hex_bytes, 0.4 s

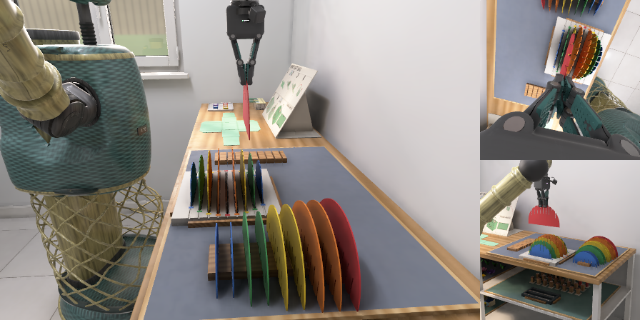R 13 74 695, 1 100 -2, -100 1 -5, 2. Camera 364, 0 38 93, 100 1 0

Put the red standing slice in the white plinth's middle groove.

AF2A37A817FE8217FBFFF
